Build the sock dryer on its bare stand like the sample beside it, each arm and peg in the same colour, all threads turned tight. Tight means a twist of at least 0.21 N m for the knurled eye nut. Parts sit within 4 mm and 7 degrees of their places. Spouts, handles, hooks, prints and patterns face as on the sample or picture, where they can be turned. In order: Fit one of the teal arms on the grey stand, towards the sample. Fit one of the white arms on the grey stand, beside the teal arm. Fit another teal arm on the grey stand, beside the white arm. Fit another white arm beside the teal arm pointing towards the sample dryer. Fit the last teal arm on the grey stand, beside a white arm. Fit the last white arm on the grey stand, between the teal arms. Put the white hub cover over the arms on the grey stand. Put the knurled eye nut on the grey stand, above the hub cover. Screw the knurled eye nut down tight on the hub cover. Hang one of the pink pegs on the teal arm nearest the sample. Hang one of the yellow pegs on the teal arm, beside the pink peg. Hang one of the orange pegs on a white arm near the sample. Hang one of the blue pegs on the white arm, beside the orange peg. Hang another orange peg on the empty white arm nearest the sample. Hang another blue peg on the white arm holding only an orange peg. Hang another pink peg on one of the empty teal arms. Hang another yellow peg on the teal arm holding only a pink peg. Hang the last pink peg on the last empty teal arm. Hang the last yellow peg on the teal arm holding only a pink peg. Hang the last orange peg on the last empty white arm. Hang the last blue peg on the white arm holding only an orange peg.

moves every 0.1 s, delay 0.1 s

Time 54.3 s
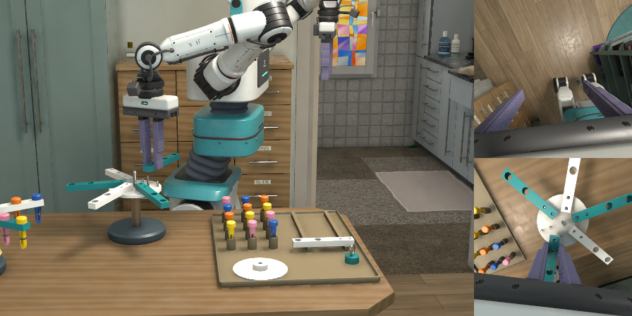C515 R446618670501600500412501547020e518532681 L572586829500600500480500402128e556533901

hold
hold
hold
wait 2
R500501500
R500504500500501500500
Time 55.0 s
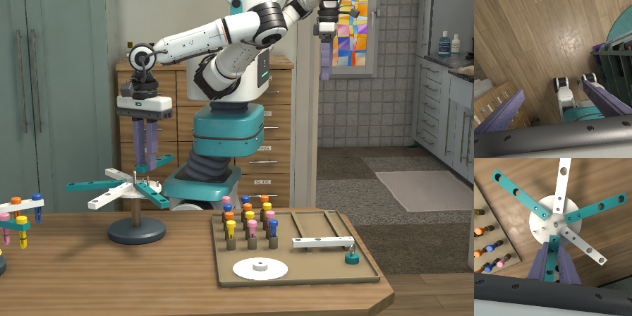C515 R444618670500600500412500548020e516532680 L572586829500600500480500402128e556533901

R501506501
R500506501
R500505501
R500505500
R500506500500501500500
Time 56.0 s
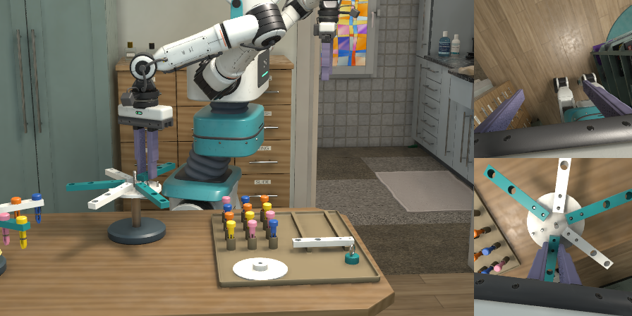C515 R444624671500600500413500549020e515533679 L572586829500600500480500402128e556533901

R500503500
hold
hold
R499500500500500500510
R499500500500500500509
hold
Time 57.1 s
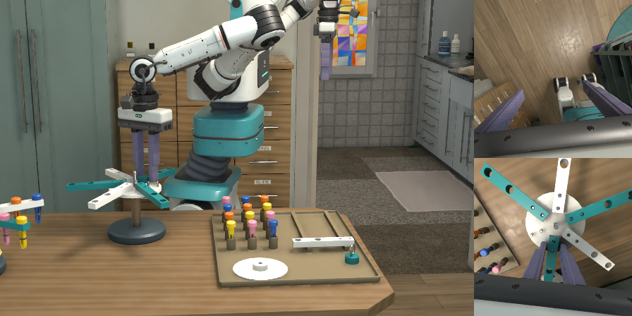C515 R444625671500600500413500549029e515533679 L572586829500600500480500402128e556533901

R514480496500497500500
R529486490500491500500
R543494485500484499500
R552501483501475500500
R555505482501469500500
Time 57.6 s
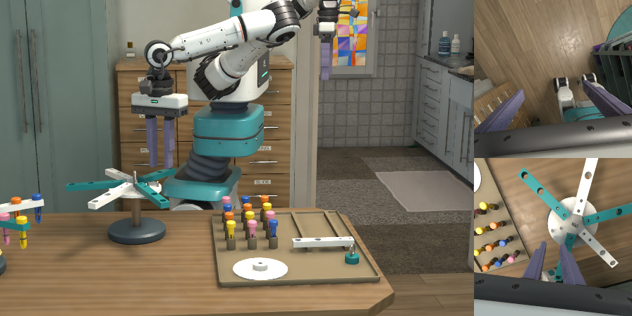C515 R456616666500600500407500537029e526531687 L572586829500600500480500402128e556533901

R555508481500466499500
R555510481500465499500
R556511481500465499500
R556512481499465499500
R555513481499465499500
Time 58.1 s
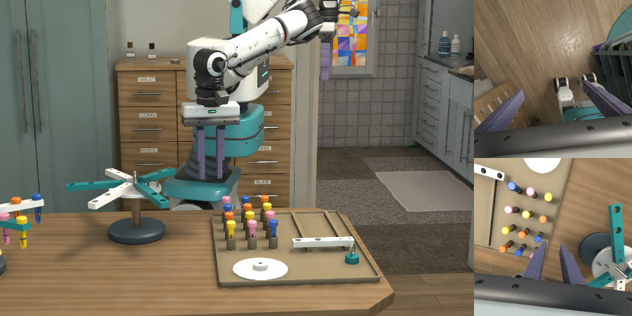C515 R486621656499600501403500475029e540532704 L572586829500600500480500402128e556533901

R554514481500465499500
R555514481500465499500
R555515481500465499500
R554516481500466499500
R553516482500466499500
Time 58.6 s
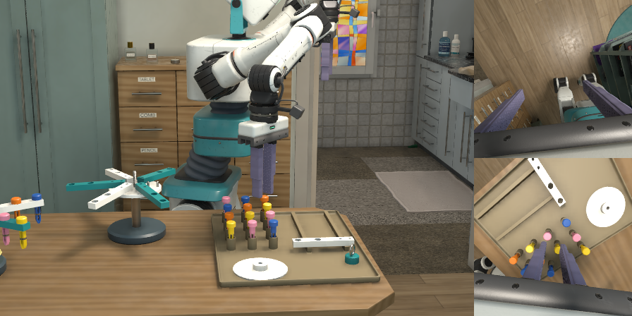C515 R516628646499600501440500420029e546536710 L572586829500600500480500402128e556533901

R554517482500466499500
R553517481499466499500
R550517482499472499500
R546517484500480499500
R536514487500489499500
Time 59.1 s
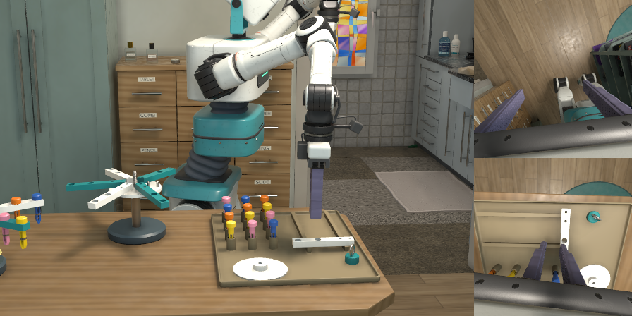C515 R545638637499600500498500400029e549544707 L572586829500600500480500402128e556533901

R523510491500496499500
R511506495499499499500
hold
hold
hold
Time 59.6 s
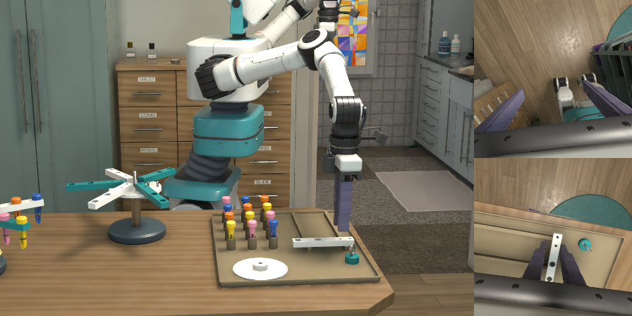C515 R557643633500600500509500400029e550550703 L572586829500600500480500402128e556533901

R500501497500501500500
R500503495500502500500
R499508495500502500500
R500512497
R501515498500501500500
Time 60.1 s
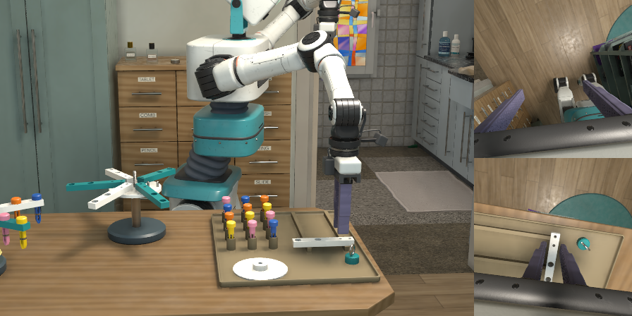C515 R556644631500600500507500400029e549552701 L572586829500600500480500402128e556533901

R500516499
R499512500
R500507500500500499471
R500503500
R500501500500500500500
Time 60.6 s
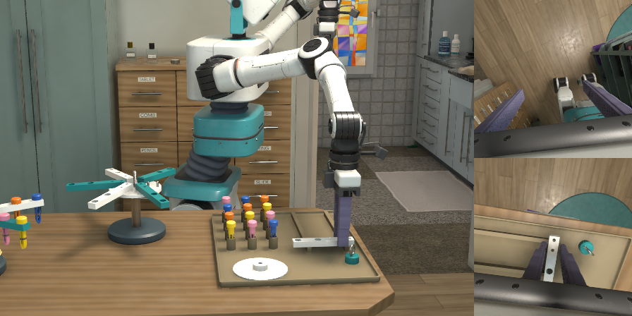C515 R557651631500600500506500400029e550556700 L572586829500600500480500402128e556533901

hold
hold
hold
R500498500
R500490500
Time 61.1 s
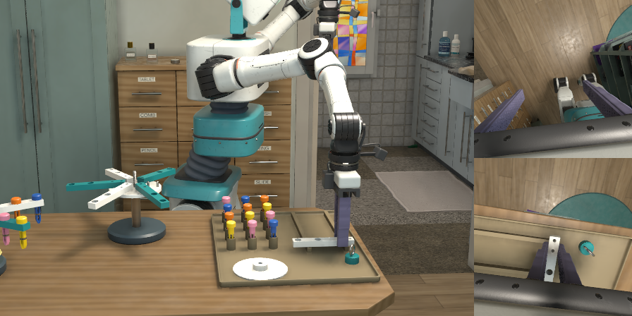C515 R557651631500600500506500400020e550556700 L572586829500600500480500402128e556533901

R498480501500501500500
R491468503500508500500
R481459505500517500500
R469460509500529500500
R460466511501539501500
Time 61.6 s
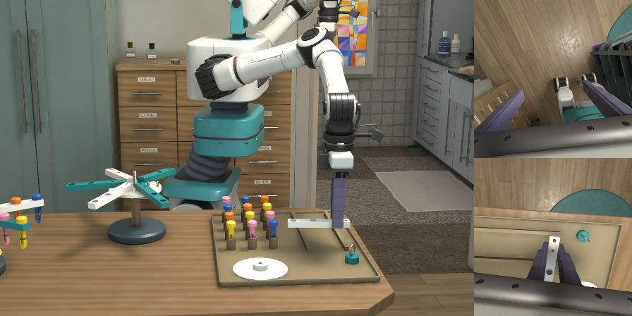C515 R553638632501600500493500400020e549548703 L572586829500600500480500402128e556533901

R456473512501545501500
R453479512500547501500
R451484513500547501500
R451486514501546500500
R450488514501546500500
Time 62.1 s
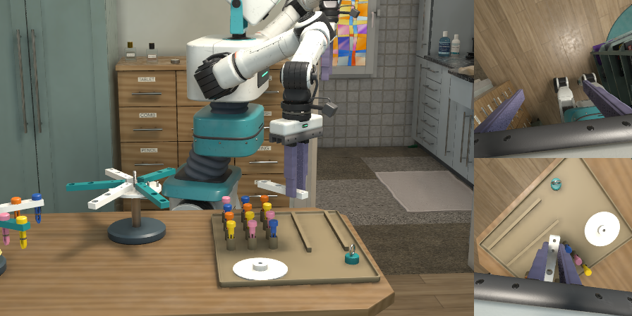C515 R528624638501600500422500437020e548539709 L572586829500600500480500402128e556533901

R449490513500547501500
R450492513500547501500
R450494514501546501500e494500487
R449495514501546501500
R448496514500547501500
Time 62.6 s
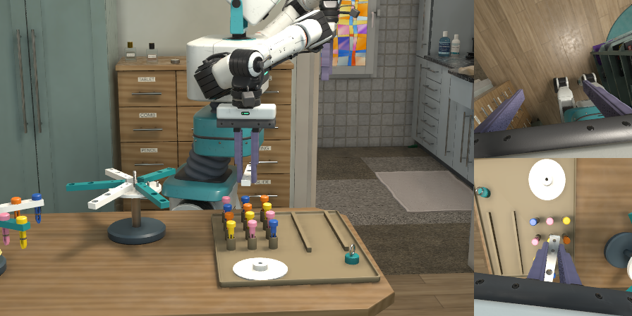C515 R501619646501600499402501521020e545538705 L572586829500600500480500402128e556533901

R448497514500547501500
R449498514501546500500
R449499513501546500500
R448500513500545501500
R449501514500537501500
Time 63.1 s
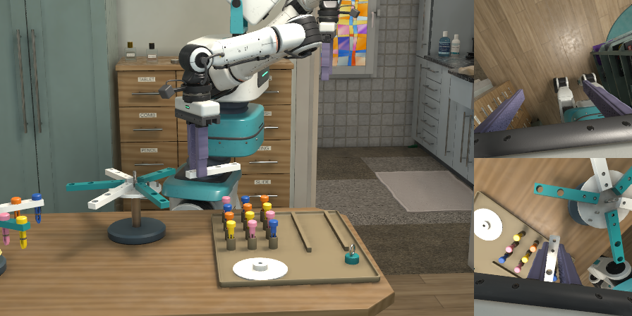C515 R473617653501600500454501589020e537541691 L572586829500600500480500402128e556533901

R453501514500527501500
R463503510500516501500
R476504506
R489502503500501501500
hold
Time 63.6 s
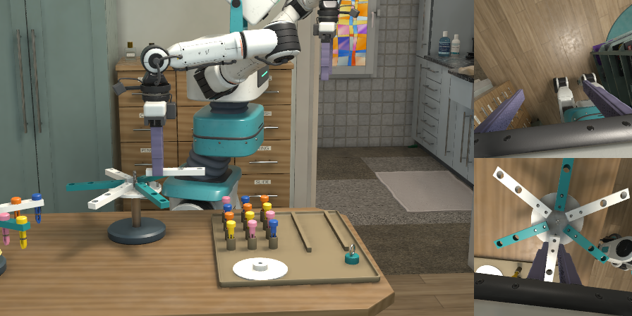C515 R451619660500600500497500600020e524543678 L572586829500600500480500402128e556533901

hold
hold
hold
R500502500
R501505500500500499500
R501506500
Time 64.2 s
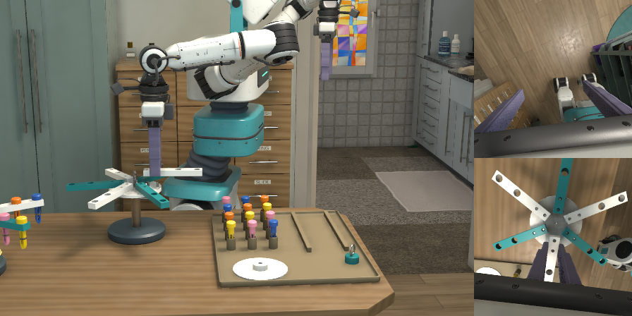C515 R450619660499600499497501600020e523543678 L572586829500600500480500402128e556533901

R500506500
R500506500
R500506500
R500505500
R500505500
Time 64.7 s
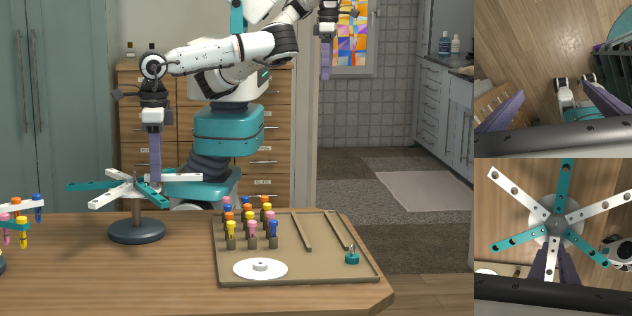C515 R451622660500600499497501600020e523544677 L572586829500600500480500402128e556533901

R500506500
R500506500
R500505500
R500504500
hold
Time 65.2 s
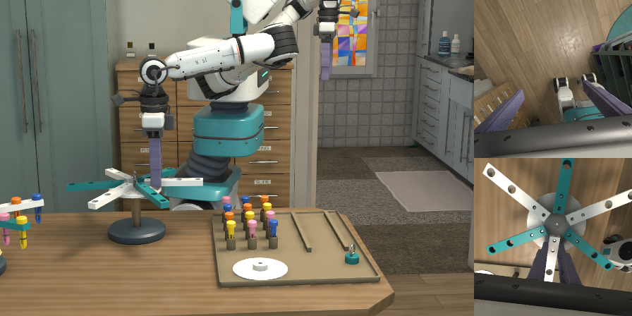C515 R451625660500600499497501600020e523544677 L572586829500600500480500402128e556533901

hold
hold
R500500500500500500510
R500500500500500500509
hold
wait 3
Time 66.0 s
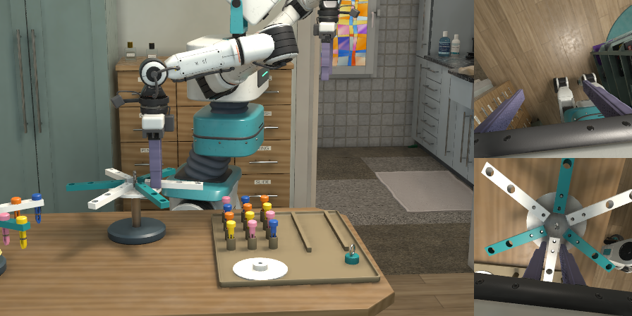C515 R451626660500600499497501600029e523544676 L572586829500600500480500402128e556533901

R500495500
R500487500
R502481498
R506479494
R515484486
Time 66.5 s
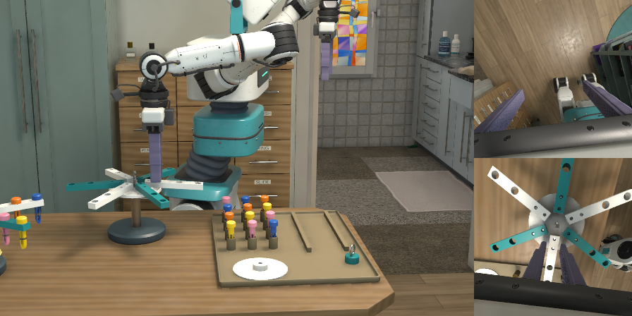C515 R451621659500600499497501600029e523543677 L572586829500600500480500402128e556533901

R526492475500499500500
R534500467501498500516
R538507463
R539512462
R539514462499499500500
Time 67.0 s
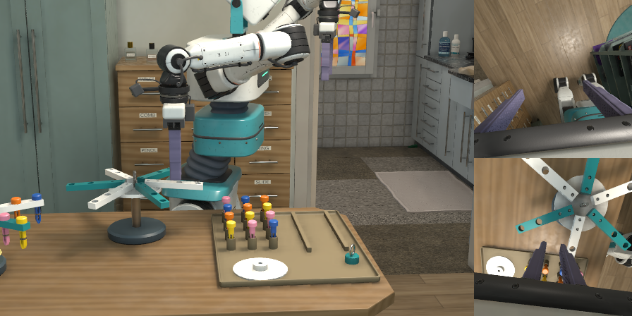C515 R465618645500600501495499600029e531545682 L572586829500600500480500402128e556533901

R539516462
R539518462499499499500
R538520463499498499500
R538521463
R537522463
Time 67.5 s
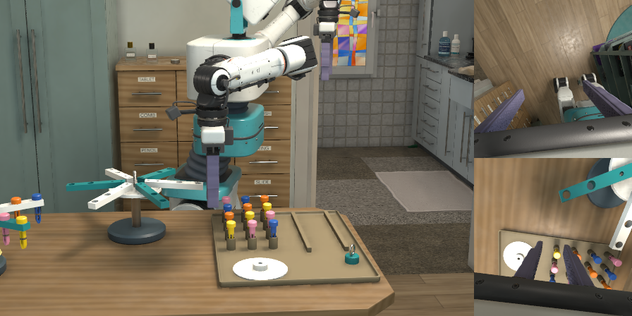C515 R487627625500600500493500600045e535553682 L572586829500600500480500402128e556533901

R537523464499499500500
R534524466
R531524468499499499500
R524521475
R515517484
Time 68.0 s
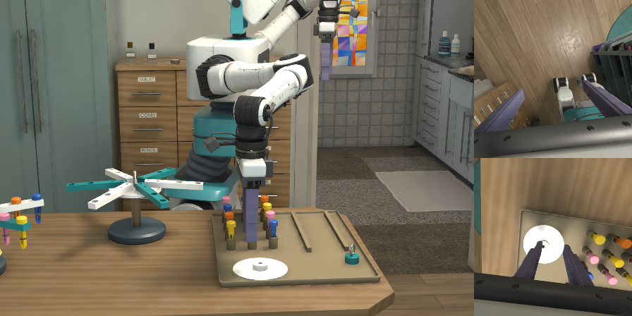C515 R506640606499600501492499600045e531563676 L572586829500600500480500402128e556533901

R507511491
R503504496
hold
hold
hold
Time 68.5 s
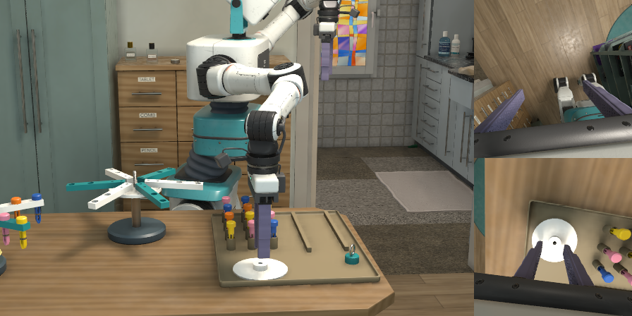C515 R511645602500600500491500600045e529567674 L572586829500600500480500402128e556533901

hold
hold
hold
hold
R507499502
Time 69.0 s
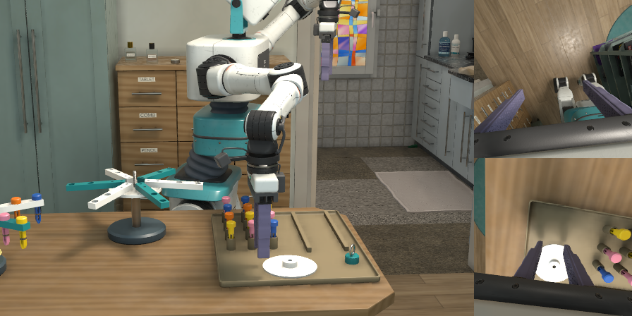C515 R511645602500600500491500600045e529567674 L572586829500600500480500402128e556533901

R516498505
R527497508
R532498509
R527501508
R517504505
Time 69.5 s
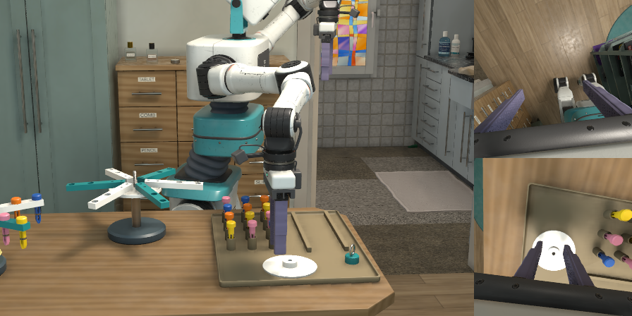C515 R521644605500600500491500600045e534566678 L572586829500600500480500402128e556533901

R508503502
R503501501
hold
hold
R500507500
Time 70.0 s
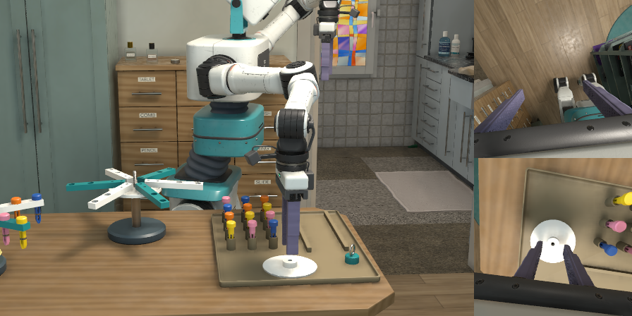C515 R526645606500600500491500600045e536567680 L572586829500600500480500402128e556533901

R499514500
R499518500
R500517500
R500512500
R500507500500500500460
